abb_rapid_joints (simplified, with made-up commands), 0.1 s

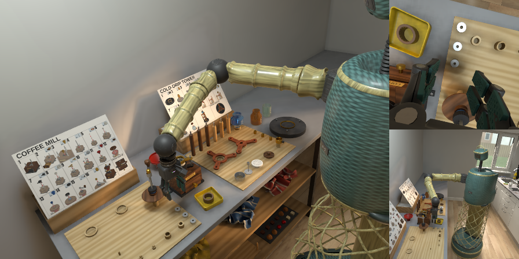R joints 94 33 74 98 -89 -76 -64, 762 -75 136, 0 -1 -100, 79 61 -1, 61. Torso joints 714. Base. Camera 585 813 968, 6 -85 -52, -99 0 -11
MoveAbsJ [93.9,33.0,74.1,97.7,-88.8,-76.5,-63.6], v10, fine, tool0;
g_MoveTo 60.8;
Set_torso [714.2];
Set_base [0.0,0.0,0.0];

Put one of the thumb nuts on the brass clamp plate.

MoveAbsJ [91.2,32.4,73.0,96.8,-91.8,-74.0,-67.1], v300, fine, tool0;
Set_torso [713.3];
Set_base [0.1,0.0,0.0];
